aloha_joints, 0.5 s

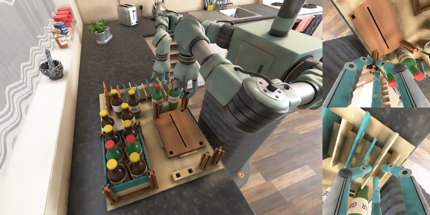R joints 97 61 -96 129 -122 108 38, 382 -280 76, 0 -1 -100, -100 9 0, 28, tips 0 -22 146, 19 11 147, -19 11 147. L joints 102 9 -80 104 -115 121 51, 387 -33 192, -3 0 -100, 100 -9 -3, 14, tips 0 8 146, 16 -8 149, -17 -9 149. Torso joints 376. Base. Camera 659 373 607, -26 -64 -72, -92 40 -2
[1.786, 0.158, -1.398, 1.823, -2.006, 2.109, 0.894, 0.10, 0.000, 0.008, 0.146, 0.016, -0.008, 0.149, -0.017, -0.009, 0.149, 1.691, 1.065, -1.667, 2.244, -2.126, 1.877, 0.665, 0.20, 0.000, -0.022, 0.146, 0.019, 0.011, 0.147, -0.019, 0.011, 0.147, 0.376, 0.000, 0.000, 0.000]

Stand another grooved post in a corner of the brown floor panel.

[1.697, 0.042, -1.432, 1.821, -2.070, 2.042, 1.023, 0.00, 0.000, 0.005, 0.144, 0.009, -0.006, 0.146, -0.010, -0.007, 0.146, 1.691, 1.062, -1.666, 2.244, -2.126, 1.878, 0.668, 0.19, 0.000, -0.022, 0.147, 0.019, 0.011, 0.147, -0.019, 0.011, 0.147, 0.376, 0.000, 0.000, 0.000]
